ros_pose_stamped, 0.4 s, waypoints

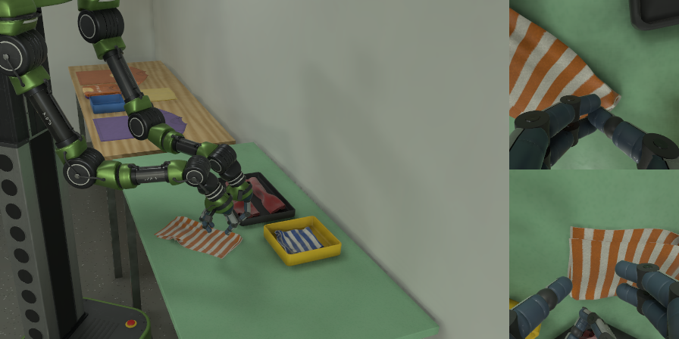R 622 -82 100, -10 26 -96, -99 1 10, 40, tips 0 -29 146, 12 28 147, -12 28 146. L 641 28 63, -8 -13 -99, 93 36 -12, 0, tips 0 3 144, 12 -3 146, -12 -3 146. Base. Camera 1108 -1492 1014, -23 87 -43, 96 27 3
right_pose: {position: {x: 0.6221, y: -0.0817, z: 0.1002}, orientation: {x: -0.692, y: 0.708, z: 0.128, w: 0.057}}
right_gripper: {position: 0.0397}
right_thumb: {thumb_x: 0.0000, thumb_y: -0.0291, thumb_z: 0.1456}
right_index: {index_x: 0.0115, index_y: 0.0278, index_z: 0.1469}
right_middle: {middle_x: -0.0115, middle_y: 0.0277, middle_z: 0.1464}
left_pose: {position: {x: 0.6411, y: 0.0283, z: 0.0635}, orientation: {x: 0.563, y: 0.823, z: -0.076, w: 0.004}}
left_gripper: {position: 0.0000}
left_thumb: {thumb_x: 0.0000, thumb_y: 0.0032, thumb_z: 0.1437}
left_index: {index_x: 0.0115, index_y: -0.0028, index_z: 0.1457}
left_middle: {middle_x: -0.0115, middle_y: -0.0028, middle_z: 0.1460}
base: {forward: 0.0000, left: 0.0000, turn_left: 0.000}

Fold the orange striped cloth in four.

right_pose: {position: {x: 0.6222, y: -0.0818, z: 0.1003}, orientation: {x: -0.692, y: 0.708, z: 0.128, w: 0.057}}
right_gripper: {position: 0.0399}
right_index: {index_x: 0.0115, index_y: 0.0279, index_z: 0.1469}
right_middle: {middle_x: -0.0115, middle_y: 0.0278, middle_z: 0.1463}
left_pose: {position: {x: 0.6455, y: 0.0280, z: 0.0589}, orientation: {x: 0.581, y: 0.811, z: -0.064, w: 0.005}}
left_gripper: {position: 0.0086}
left_thumb: {thumb_x: 0.0000, thumb_y: 0.0138, thumb_z: 0.1461}
left_index: {index_x: 0.0115, index_y: -0.0114, index_z: 0.1470}
left_middle: {middle_x: -0.0115, middle_y: -0.0113, middle_z: 0.1472}
base: {forward: 0.0000, left: 0.0001, turn_left: 0.000}
